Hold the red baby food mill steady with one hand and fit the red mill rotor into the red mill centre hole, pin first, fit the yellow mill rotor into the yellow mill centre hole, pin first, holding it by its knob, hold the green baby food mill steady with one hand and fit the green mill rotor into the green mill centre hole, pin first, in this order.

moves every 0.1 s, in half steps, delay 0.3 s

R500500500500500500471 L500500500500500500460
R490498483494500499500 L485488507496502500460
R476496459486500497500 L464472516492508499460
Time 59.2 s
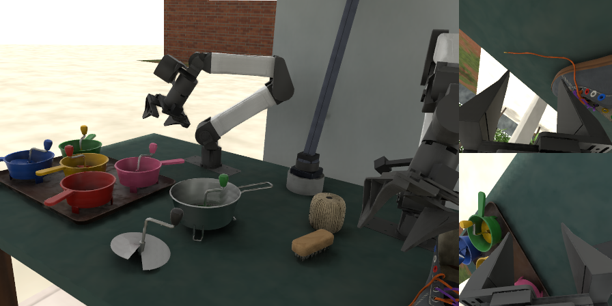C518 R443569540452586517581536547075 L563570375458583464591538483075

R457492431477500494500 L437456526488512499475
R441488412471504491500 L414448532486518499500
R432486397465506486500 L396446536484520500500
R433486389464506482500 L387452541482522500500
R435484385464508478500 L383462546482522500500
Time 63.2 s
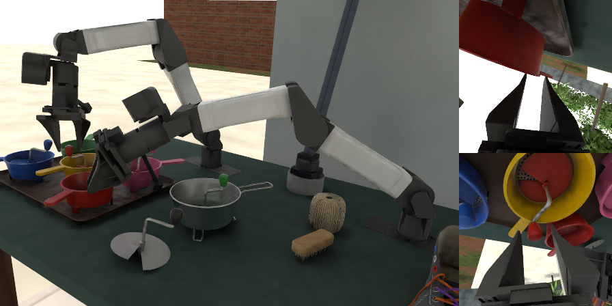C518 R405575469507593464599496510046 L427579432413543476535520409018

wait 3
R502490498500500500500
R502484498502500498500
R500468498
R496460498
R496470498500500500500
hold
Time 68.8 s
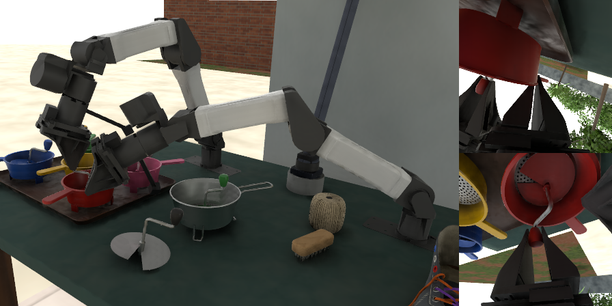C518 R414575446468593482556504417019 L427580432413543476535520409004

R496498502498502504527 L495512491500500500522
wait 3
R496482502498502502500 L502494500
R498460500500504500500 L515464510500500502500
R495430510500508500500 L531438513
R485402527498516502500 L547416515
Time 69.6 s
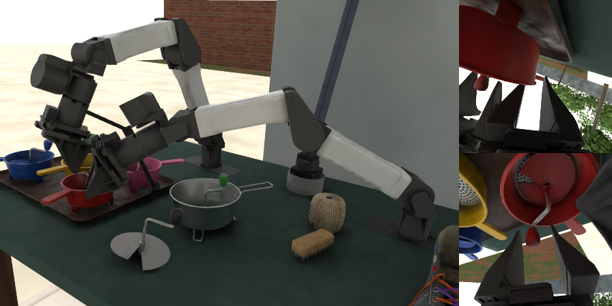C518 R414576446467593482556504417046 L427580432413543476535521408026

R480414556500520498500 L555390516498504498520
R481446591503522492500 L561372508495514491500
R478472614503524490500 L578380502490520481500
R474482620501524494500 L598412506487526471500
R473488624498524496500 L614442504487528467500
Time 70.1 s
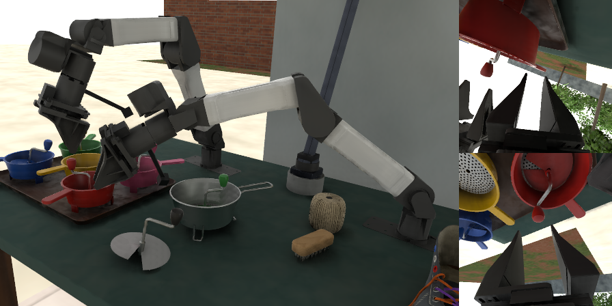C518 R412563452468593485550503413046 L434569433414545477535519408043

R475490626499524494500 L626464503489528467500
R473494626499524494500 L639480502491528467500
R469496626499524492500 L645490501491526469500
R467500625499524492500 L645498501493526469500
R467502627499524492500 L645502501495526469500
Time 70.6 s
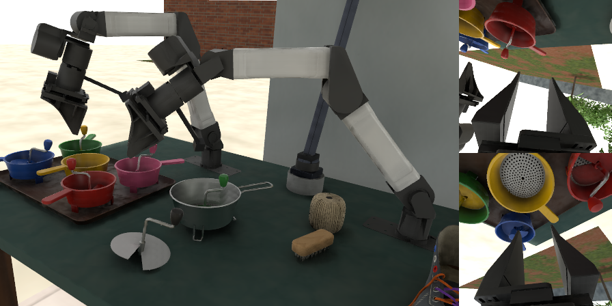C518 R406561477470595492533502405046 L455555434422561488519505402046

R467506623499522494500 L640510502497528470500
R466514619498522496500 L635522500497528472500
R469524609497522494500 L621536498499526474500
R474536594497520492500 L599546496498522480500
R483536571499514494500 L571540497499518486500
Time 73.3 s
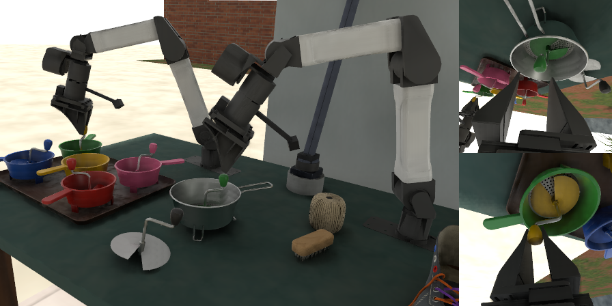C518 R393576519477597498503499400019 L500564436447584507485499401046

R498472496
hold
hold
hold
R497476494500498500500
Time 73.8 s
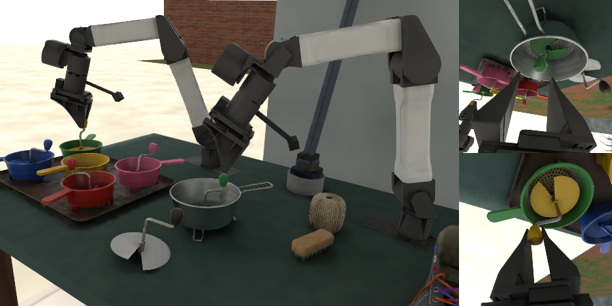C518 R394570518477597498503499400019 L500564436447584507485499401046

R499452492498494500500
R504430480498490500500
R514426465498486500500
R527444436500484502500
R537466411500484502500
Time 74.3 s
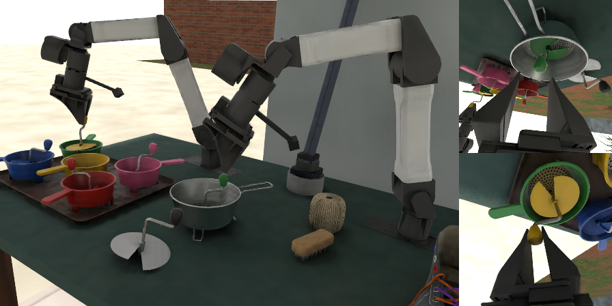C518 R394565518477597498504499400019 L500564436447584507485499401046

R547478394500482504500
R555482389500482504500
R555498397500482504500
R545520408500484504500
R529544433500484504500
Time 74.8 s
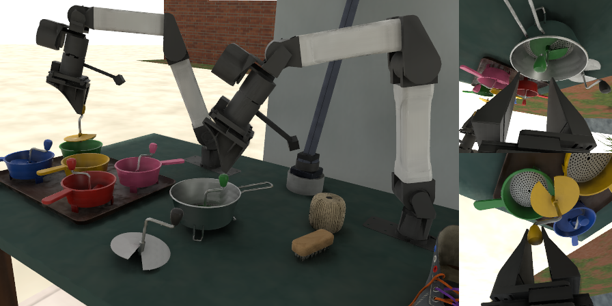C518 R400557502477597495516498401019 L500564436447584507485499401046

R514558457498486502500
R504556478498490502500
R501544492
R500526498
hold
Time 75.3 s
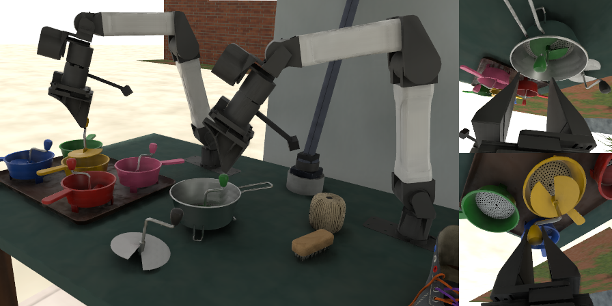C518 R406565487478597492528498404019 L500564436447584507485499401046

hold
hold
R498498502
R496502504498500504500
R498506504
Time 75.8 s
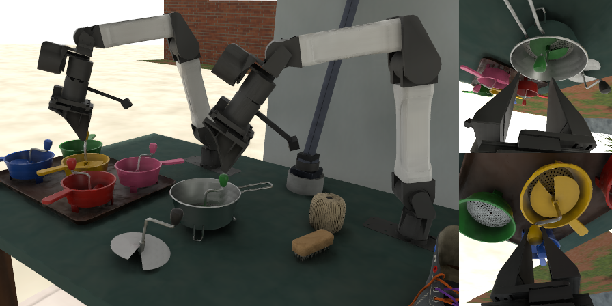C518 R406570486478597491529498404019 L500564436447584507485499401046

R498508502
R500508502
R500508502
R500510502
R500512502498500502500
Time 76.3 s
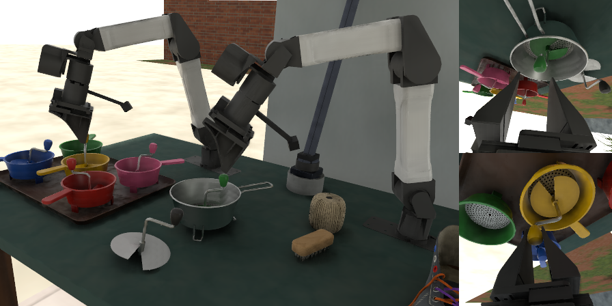C518 R406573487477597491529498404019 L500564436447584507485499401046

R500518504500500500500
R502524504500500498500
R502520504
hold
hold
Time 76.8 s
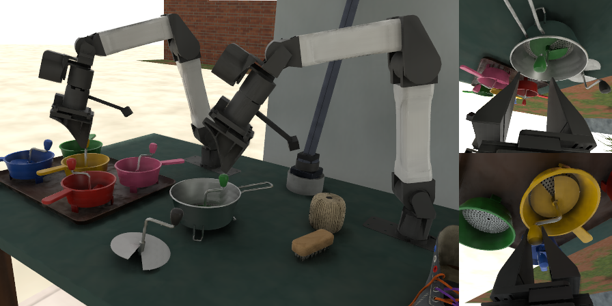C518 R406576487478597491529498404019 L500564436447584507485499401046

R502518504500500496527
hold
hold
hold
R502498500500498498500
R502464496500494498500
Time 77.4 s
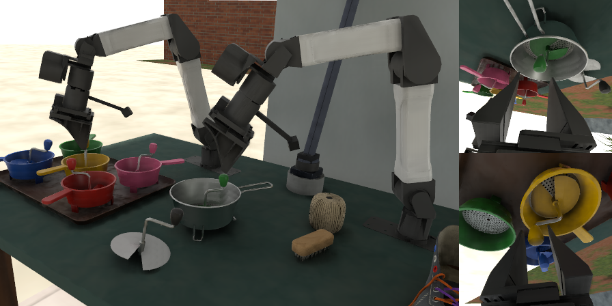C518 R406576487478597491529498404046 L500564436447584507485499401046

R500440502502486498500
R489432513502476500500
R487454527502466498500
R491486545505460492500
R492504558505456492500
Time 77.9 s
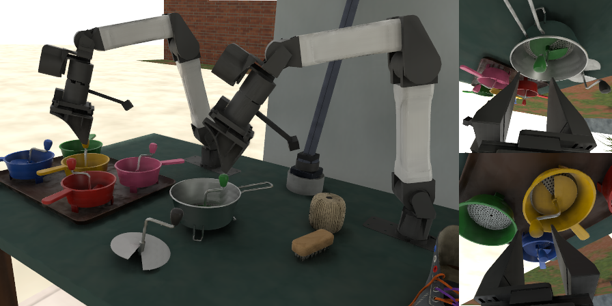C518 R406569488479597491535499406046 L500564436447584507485499401046

R490506561504454496500
R484504561502454502500
R482508562502454502500
R481514566500454504500
R481514566500454504500
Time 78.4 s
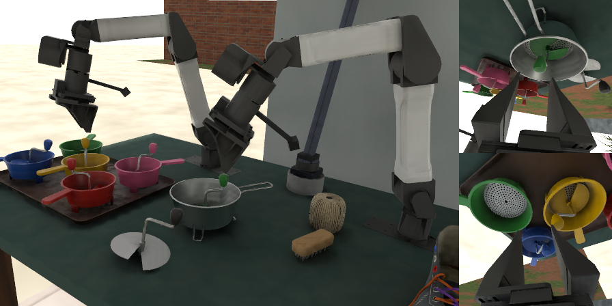C518 R404566499484598488563501422046 L500564436447584507485499401046

R485520569498454502500
R489524569498452498500
R491528569498454498500
R491528569498454498500
R489530569496454500500
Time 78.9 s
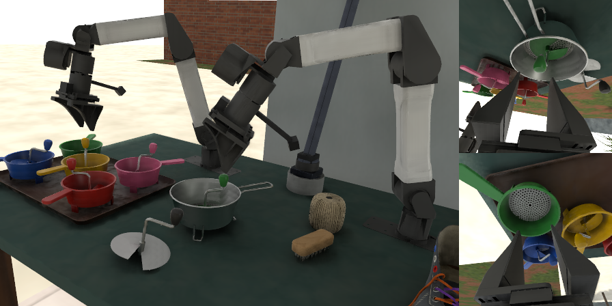C518 R400570513487598483585502447046 L500564436447584507485499401046

R485530569496454504500
R483530567495454506500
R483532565495456508500
R486534559493458507500
R491536551493464507500
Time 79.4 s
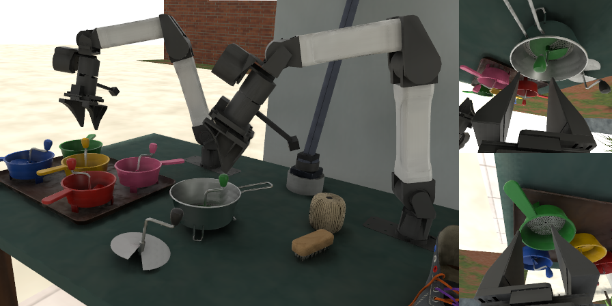C518 R396573527490597478598506479046 L500564436447584507485499401046

R494532536495472506500
R496524520
hold
hold
hold
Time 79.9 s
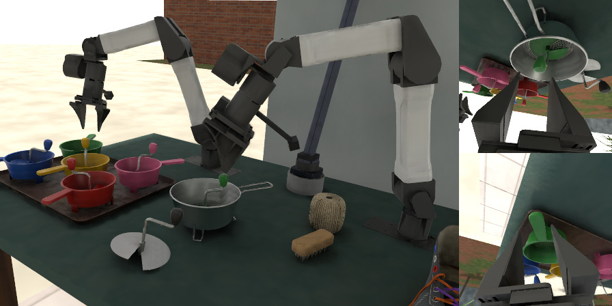C518 R393578537490596473599512503046 L500564436447584507485499401046

R504534502500498498500 L499516494500500498500
R506554501500496498500 L495536491500500496500
R506562497500496496500 L491548493
R505552492 L486554497
R503534492 L490552501
L492546501
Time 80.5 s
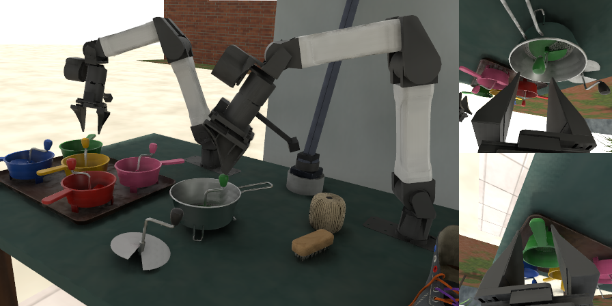C518 R394582537490596473599511505046 L500567435447585507486499401046

L496532502
hold
hold
R504512498500500496460 L500514500502500496460
R504512498500500498460 L502514500502500496460
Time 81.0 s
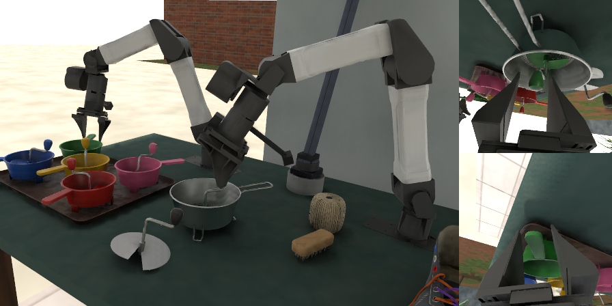C518 R394587536490596473599511505046 L498573435447585507486499401046

R504512498500500498467 L502512500500500498460
L500512500500500498500
R504508496 L500508498
R502490496502500500500 L498488496500500500500
R500470498502500502500 L497464494502500504500
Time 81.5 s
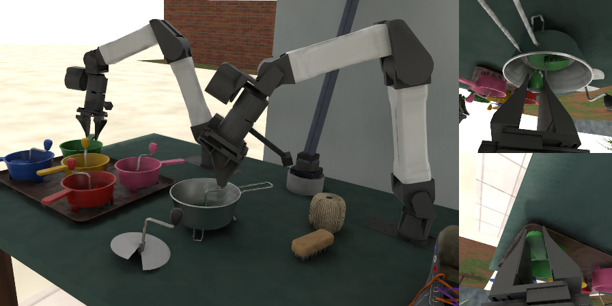C518 R394587536490596473599512505022 L498574435448585507485499401019

R498454498 L497448494
R492444499 L497442494
R488450501 L496448496
L496460496499500506500
hold
R494478499501500506500
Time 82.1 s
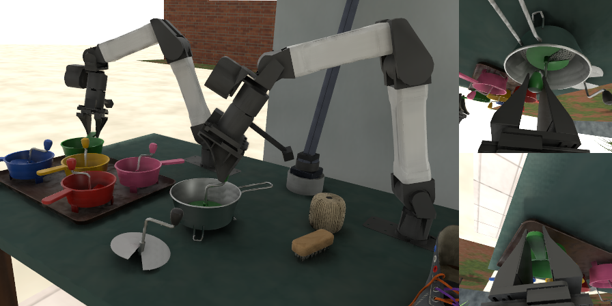C518 R394583536492596473599510505022 L498569435448585508485500401019

hold
R494472495502496502500 L496476498
R495460493500490498500 L496472500
R493434491500486498500 L496470498
R493416489500482500500 L496468496
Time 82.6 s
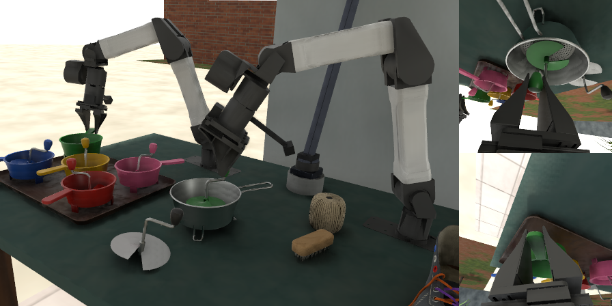C518 R394581536491596473599510505022 L498568435448585507485500401019

R508404477499478508500 L496472496500500504500
R528398465496476516500
R552400447496474520500 L494476495
R567402432496474524500 L492480495498500502500
R586428422496474516500 L494486495
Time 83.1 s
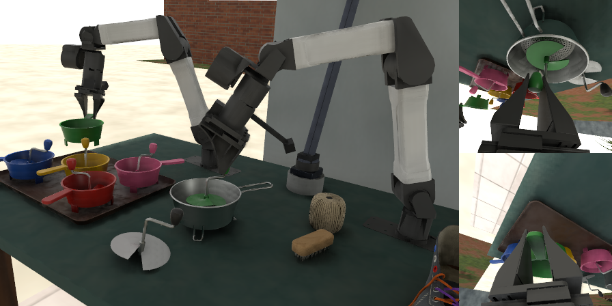C518 R394567534494596473598511516022 L498566435448585508485500401019

R601462418498476504500 L492490495498500500500
R607486414499474494500 L494492495
R610498411499474492500 L494490497500500500500
R609498415501474494500 L494492495
R611498421500474496500 L494490495
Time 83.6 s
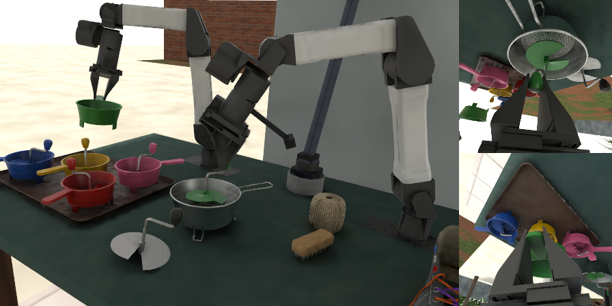C518 R409552520489595471592521533022 L498563435448585507485499401019

R612498431500474496500 L496488500500502500500
R613498435500474496500 L497484506
R615500439500474498500 L497482508502504500500
R618500442500476498500 L499480508
R624502450500476498500 L499480510
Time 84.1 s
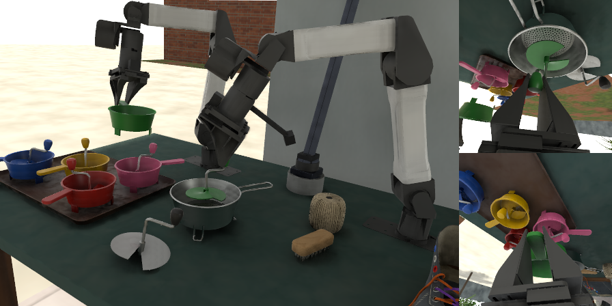C518 R431552503499595470584517551022 L498562435449585508485500401019

R625502458500476498500 L497484508500504500500
R624504462502476498500 L497484508
R621506460504476498500 L495484508
R617520458511476495500 L497484508500504500500
R607538459515476491500 L497482510500506500500
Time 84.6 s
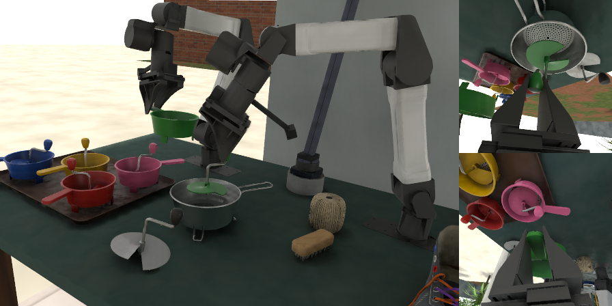C518 R456552490506595470573517567022 L498558436449586508484500401019

R594564463511476493500 L499484510
R577588470502476496500 L499484508
R555610475500476498500 L499486508502504500500
R534620479500476498500 L499486508
R514612481500482498500 L499484508500506502500
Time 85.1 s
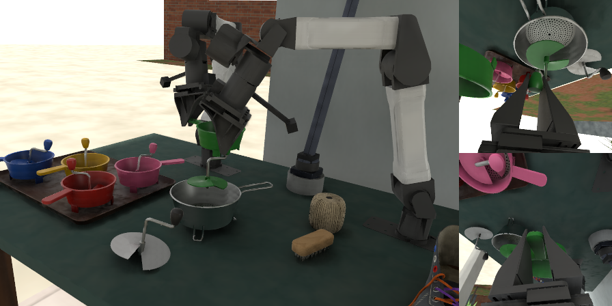C518 R479560482515597479559509580022 L499555436449586509482500402019

R502598484500486496500 L503484512500506502500
R497578488498488496500 L520480540500510502500
R497562494 L541476574500512502500
R498538498 L552474602502516504500
R500520498500498498500 L557480614501518506500
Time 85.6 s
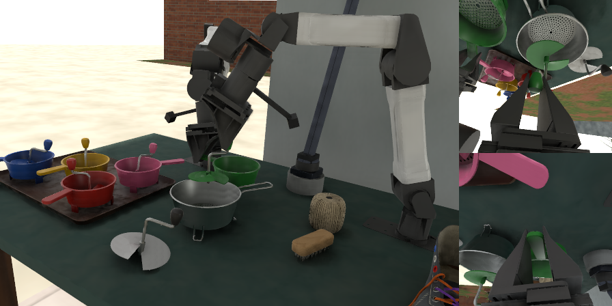C518 R484583478518597482547508588022 L499553437450586510480500402019

L557496612501518506500
R502510502 L554512604502518504500
L542538579502518502500
L527556553504518502500
L514558525
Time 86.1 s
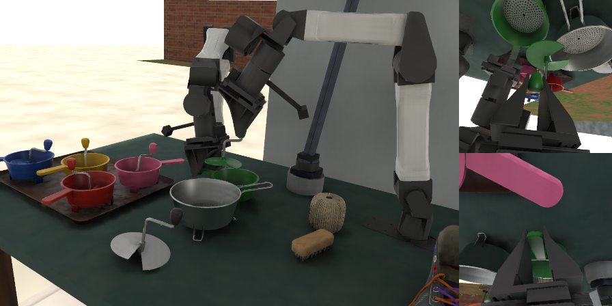C518 R483588477519596481545509589022 L509551459450585517468500405019

L503548506
L500526500
hold
L500496500502502504500
hold
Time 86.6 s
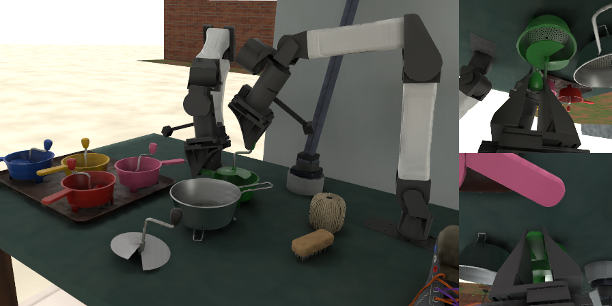C518 R483588476519596481545509589022 L514563467453585522460501408019

L498496500
L502508504502502504500
L505520507502504504500
L505524507
L505520509
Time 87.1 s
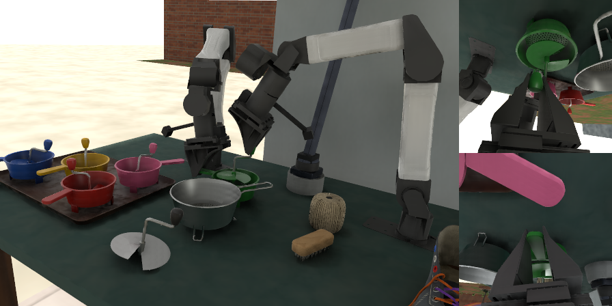C518 R483588476519596481545509589022 L514565467452585522459501409019

L503508508504504504500
hold
hold
hold
L499504506500502502500
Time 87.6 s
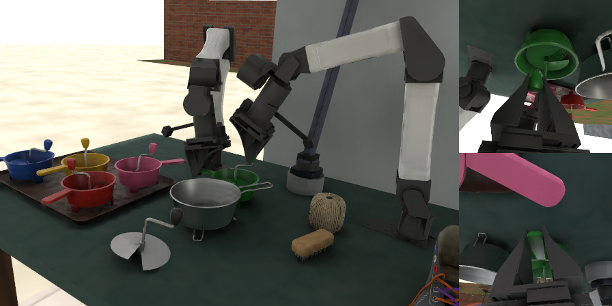C518 R483588476519596481545509589022 L515570468453585523458502409019

L499512506500502500500
L497514506
L497514506
L497518506
L500524504
L500524504
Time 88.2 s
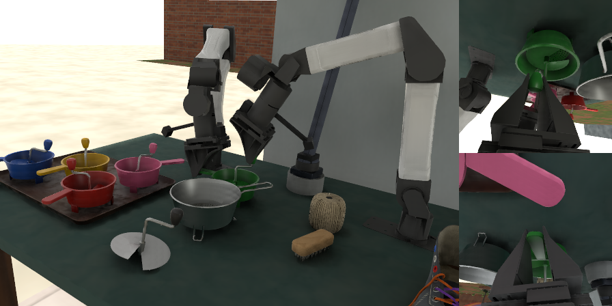C518 R483588476519596481545509589022 L515571468453585524458502409019

L500524504
L500528504
L500532504
hold
L500532504
hold
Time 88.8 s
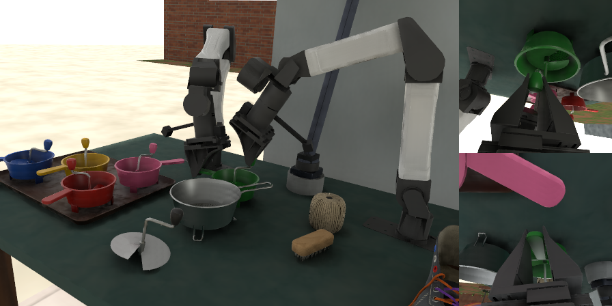C518 R483588476519596481545509589022 L515572468452585524458502409019

L500532504498502496500
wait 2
L502514504500502500500
L504500502502502502500
L504508504500502500500
L506520505
L504530504500502498500
L504538504
hold
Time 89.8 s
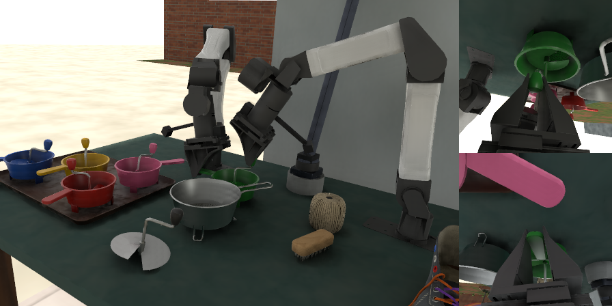C518 R483588476519596481545509589022 L515572468452584524458501409019

L502538504
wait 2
L503516506500502500500
L504500504502502502500
L504508504502502500500
L506522505500502498500
L505530507
L503538506
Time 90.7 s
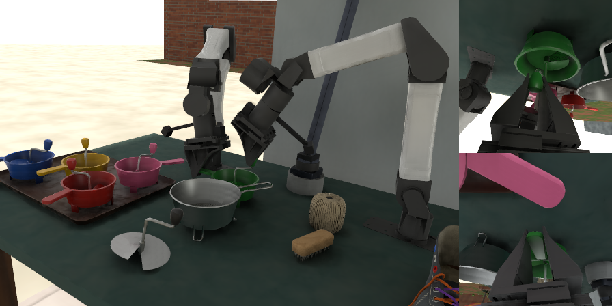C518 R483588477519596481545509589022 L516572468450583524458501409019

hold
L503538506
hold
hold
L499518506
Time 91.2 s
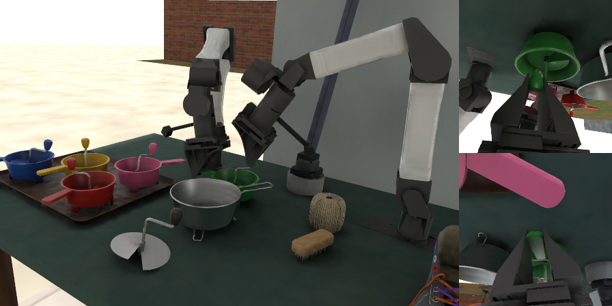C518 R483588477519596481545509589022 L516572468449583524458501409019

L498504504
L498510504
L497520506
L499526506
L500524502
L500524502502502500500
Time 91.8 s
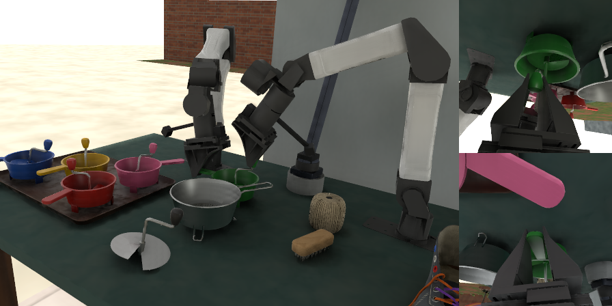C518 R483588477519596481545509589022 L516574468451584524457501409019

hold
hold
L504524504500502496527
hold
hold
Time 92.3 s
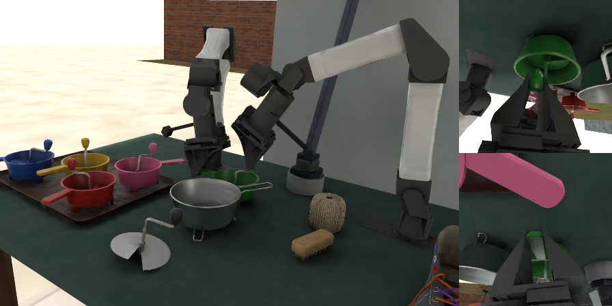C518 R483588477519596481545509589022 L516574468450583524458501409019

L502524502
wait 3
L502520502500502498500
L502512502
L498472498500500502500
R502502504 L499430494500496504500
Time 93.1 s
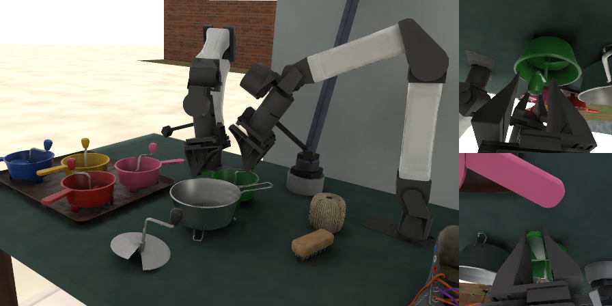C518 R483588477519596481545509589022 L516575468450583524458501409046

R500476500500500500500 L519406492500492504500
R498446500498504502500 L540404482500486504500
R496412500496508504500 L566424466500482500500
R496390500492514503500 L572446449498482496500
R487376505492520501500 L539454434497484494500
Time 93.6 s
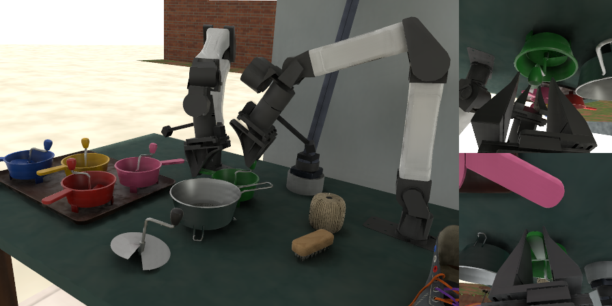C518 R483587478519597483545507589022 L517567467450584522460500408046

R478372514494524499500 L504464424497486492500
R460378520492526499500 L482466416497484494500
R441392526488526501500 L480468424498486496500
R418422532486526503500 L487478448
R400452536488524503500
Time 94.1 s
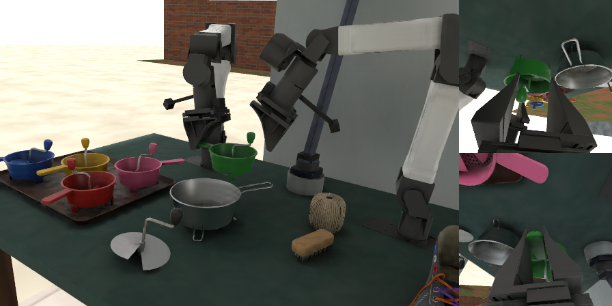C518 R480565480515597480555509583022 L526557454451586514471500404046

R385474541488524503500
R377486544490524503500
R373490543492526503500
R373490545494526503500
R374490550494526503500
